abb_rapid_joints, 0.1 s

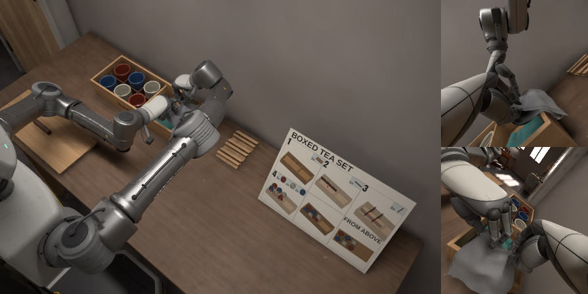R joints 95 22 -122 48 -4 49 94, 729 62 120, 0 2 -100, -1 100 2, 1, tips 18 45 132, 24 63 135, 7 62 134, -11 58 132. L joints 51 38 -75 114 -12 -83 83, 667 67 114, 54 8 -84, -84 13 -52, 0, tips 17 -43 134, 25 -57 135, 6 -59 136, -11 -52 131. Torso joints 698. Base. Camera 32 -694 1300, 43 36 -83, 62 -78 -2
T_ROB_R: MoveAbsJ [94.8,22.0,-122.0,47.5,-4.0,49.5,93.6], vmax, fine, tool0;
T_ROB_R: g_MoveTo 1.4;
T_ROB_R: Set_thumb [17.8,44.9,132.3];
T_ROB_R: Set_index [24.2,62.5,134.6];
T_ROB_R: Set_middle [6.9,62.4,134.5];
T_ROB_R: Set_ring [-11.3,58.4,131.5];
T_ROB_L: MoveAbsJ [51.2,37.8,-74.8,113.8,-11.7,-82.7,82.9], vmax, fine, tool0;
T_ROB_L: g_MoveTo 0.0;
T_ROB_L: Set_thumb [17.3,-42.6,133.5];
T_ROB_L: Set_index [25.4,-56.6,135.2];
T_ROB_L: Set_middle [6.3,-59.0,135.8];
T_ROB_L: Set_ring [-11.0,-52.3,131.2];
Set_torso [698.5];
Set_base [0.0,0.0,0.0];

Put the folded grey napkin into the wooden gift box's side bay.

T_ROB_R: MoveAbsJ [94.5,20.3,-122.1,46.0,-3.6,49.3,93.9], vmax, fine, tool0;
T_ROB_R: g_MoveTo 0.0;
T_ROB_R: Set_thumb [17.7,52.3,129.3];
T_ROB_R: Set_index [23.6,57.0,132.6];
T_ROB_R: Set_middle [6.7,59.5,133.4];
T_ROB_L: MoveAbsJ [50.8,39.2,-74.5,114.2,-10.2,-82.3,82.8], vmax, fine, tool0;
T_ROB_L: Set_thumb [18.2,-55.4,128.7];
T_ROB_L: Set_index [23.6,-49.1,132.2];
T_ROB_L: Set_middle [6.6,-54.6,133.3];
T_ROB_L: Set_ring [-11.0,-52.2,131.2];
